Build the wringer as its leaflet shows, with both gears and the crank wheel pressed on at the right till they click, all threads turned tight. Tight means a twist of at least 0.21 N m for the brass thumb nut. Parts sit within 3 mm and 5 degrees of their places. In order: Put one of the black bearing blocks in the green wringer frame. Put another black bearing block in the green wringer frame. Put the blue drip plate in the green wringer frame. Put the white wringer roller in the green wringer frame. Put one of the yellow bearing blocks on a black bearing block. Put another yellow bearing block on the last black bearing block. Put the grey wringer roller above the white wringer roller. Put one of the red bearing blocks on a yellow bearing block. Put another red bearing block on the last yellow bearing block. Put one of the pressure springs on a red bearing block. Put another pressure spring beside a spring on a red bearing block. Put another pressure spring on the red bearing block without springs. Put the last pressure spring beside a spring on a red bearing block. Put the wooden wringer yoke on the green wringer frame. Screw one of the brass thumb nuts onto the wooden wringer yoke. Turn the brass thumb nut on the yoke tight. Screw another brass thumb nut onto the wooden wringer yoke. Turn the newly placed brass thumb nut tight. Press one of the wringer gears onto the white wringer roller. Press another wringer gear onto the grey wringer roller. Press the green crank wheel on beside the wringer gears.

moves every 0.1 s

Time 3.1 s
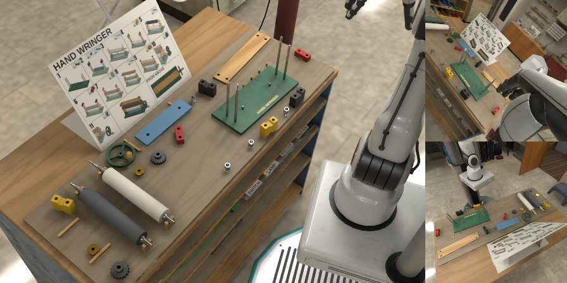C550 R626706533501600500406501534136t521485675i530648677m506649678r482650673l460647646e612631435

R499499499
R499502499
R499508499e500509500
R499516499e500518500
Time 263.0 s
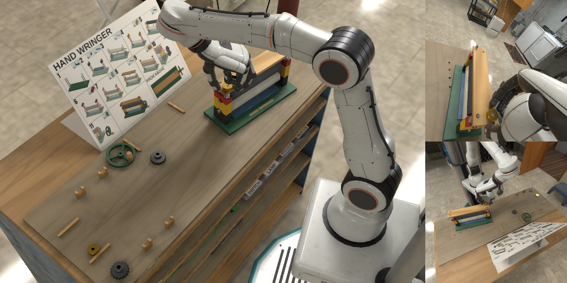C550 R520741505501600500598499518036t521538677i533595678m508595678r486558586l469557578e573658438

Rr500497505
Ri500503501l501499506
R501500500i500502501r500500503
Rr500501502
Rr500501502
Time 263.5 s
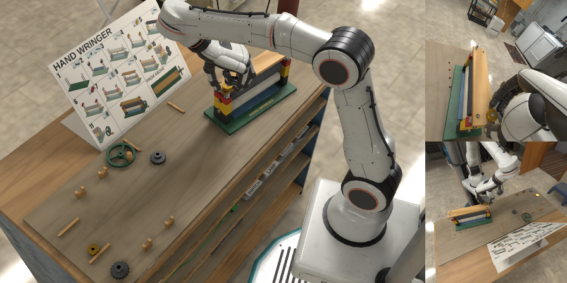C550 R520740505501600500598499518035t521539677i533596678m508595678r486555591l470556584e573658438

R501500500500496501500i501501501r500501502
R501500500500491501500
R501501500500483500500r500501501
R501501500500476500500i501500500
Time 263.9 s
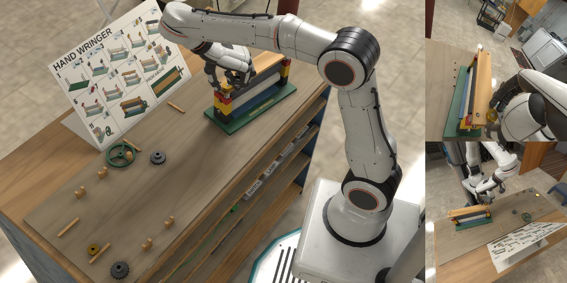C550 R520740505501600500596499527036t521539677i533596679m508595678r486557593l470556585e576657436

R501501500500470500500i501499500
R501501500500465501500
R501501500500463501500
R500501499500462501500i500499499
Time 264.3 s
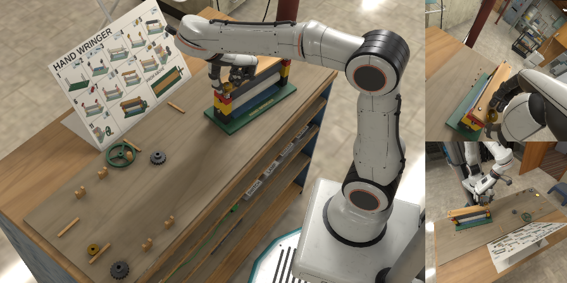C550 R520740505501600500569499573035t521539677i534595679m508595678r486557594l470556585e588652428

R500501499500463501500
R500501499500463501500
R500501499500463501500
R501500500500464501500m501500500
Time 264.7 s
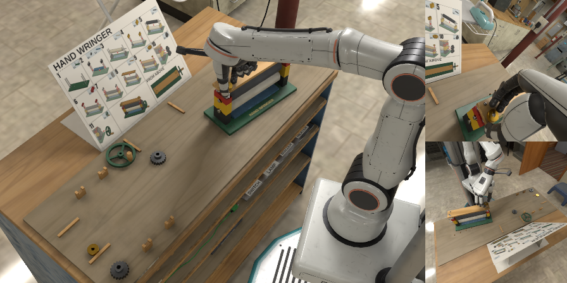C550 R520740505502600500519500598034t521539677i534594677m508594678r486557594l470556585e603650419

R501500500500468501500
R501500500501473502500t501504500i500499501m501497500
R500501499501481502500t501507500i500493501m500491500
R498501498500488502500i501489501m500494500
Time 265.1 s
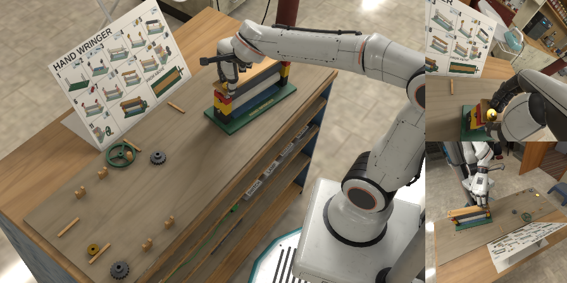C550 R521740505501600501482500598032t521541677i533595678m509593678r486557594l470556585e612651413

R496501498500493501500t500506500i501492500m500494500
Rt500501499i502489498m500496499
Rt500511497i501491497m499496498r500500499l500500499
Rt501520494i500487496m499493497r500500496l500500496
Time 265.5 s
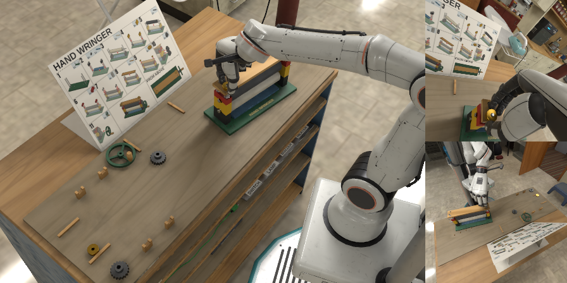C550 R521740505501600501475499597022t521543677i534588679m509585678r486557594l470556585e613651412

Rt504529490i498487495m499488494l501500496
R499501499499500501500t505534487i497484494m500485493r500500496l501501496
R499501499499506500500t506534487i497483494r500500496l501501496
R498500499500512500500m500485493r500500496
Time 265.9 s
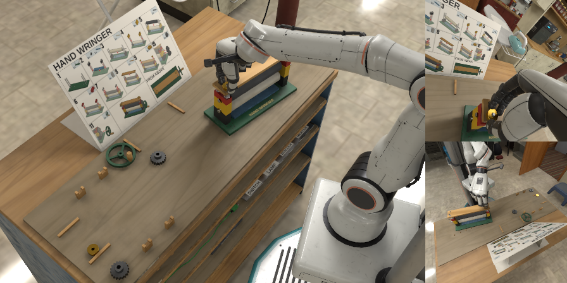C550 R521740505500600501478499598018t520546676i534587678m509585677r486557588l470557580e612651413

R498501499500518500500r500501496l500501497
R498501499500521500500t508533488r500501496l500501497
R499500499499522499500t510532488i497484494r500501496l500501497
R499500500499522499500t512530489r499501496l500501497
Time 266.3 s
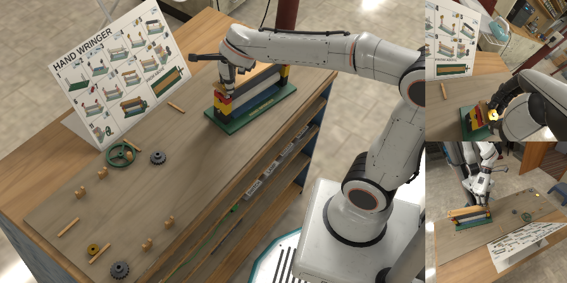C550 R520740505500600501507499600018t515547676i534586678m509586677r486558583l470558575e607651417

R499500499499520500500t513529490i497485495m499484493l500501497
R499500499499516500500t515529490i497487495r499502498
R499500499500510499500t517528490r500502498l500501498
Rt518528491
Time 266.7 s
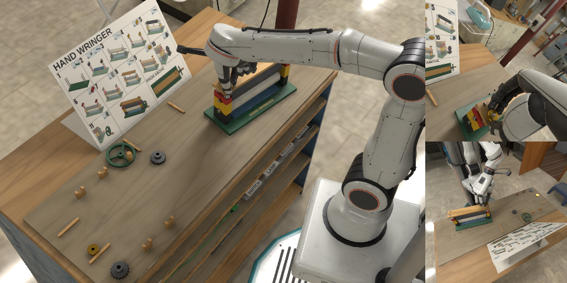C550 R520740505500600501529499596018t513547675i534586677m510586677r486559580l469559573e602650420

Ri497487496r500502499
R499500500499501500500t518529491
Rt519529490m498483493
R499500500500502500500
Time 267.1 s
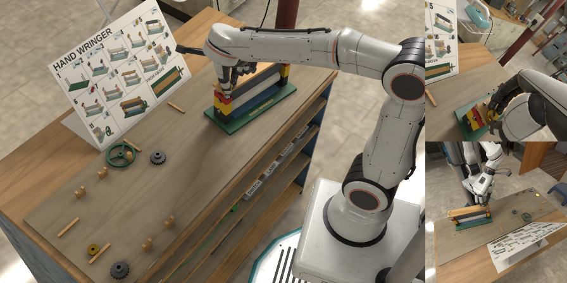C550 R520740505501600501530499595018t515547676i534586678m510586677r486561579l469560572e601650421

R499500499500508500500t519528490m498484493
R500500499500515500500
R500500500499520500500
R500500500499520500500t511529490i496485495
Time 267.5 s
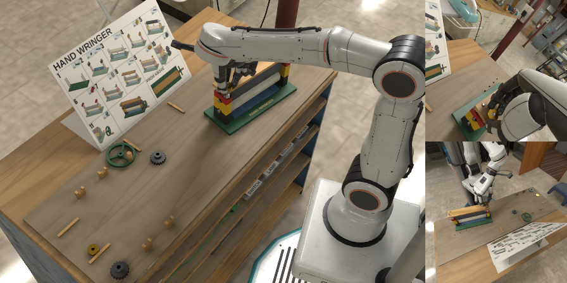C550 R520740505500600501547499588018t525547676i535586678m508586677r486561579l469560572e596651423

R500501500500518500500t507528490
R501500499500514500500t502528490m500483492
R502500499499508499500
R502501499499504499500t503529490i496486495m500481492
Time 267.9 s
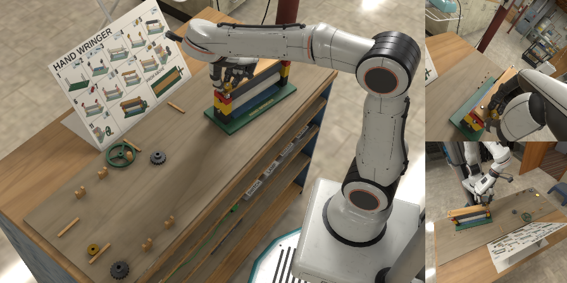C550 R519740505500600501563499578018t527547676i534585678m508587678r486561579l469560572e590652426

hold
hold
R503500498500508500500
R503500498500516500500t503529489i497487495
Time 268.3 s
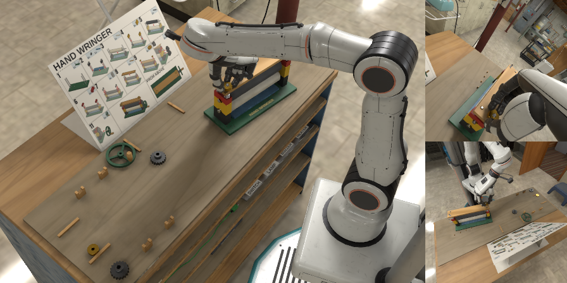C550 R520740505500600501566499575018t526546677i534585678m508587678r486561579l469560572e589652427

R502501498499520500500
R502501498499521500500
R502501498499518500500
R502501497499514500500t502529490m500480491
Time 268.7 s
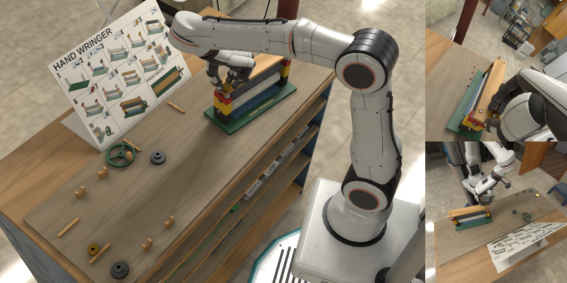C550 R519740506500600501584499554017t526547676i533584677m508587678r486561579l469560572e582654432

R502500496499508500500t501530489i498489496m500480490
hold
hold
R502500496500502500500t501523493i498492498m498484493
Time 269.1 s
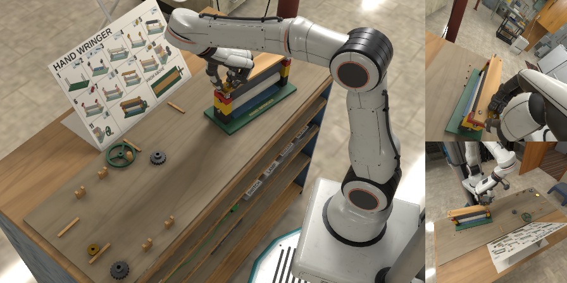C550 R520740506500600501587500549018t525547676i534583677m510588678r486561579l469560572e580655433

Rt500508498i499497499m499494498
Rt500499500i500501500m500500501
Rt500499500m500501500
Rt500498500i500501500m500501500
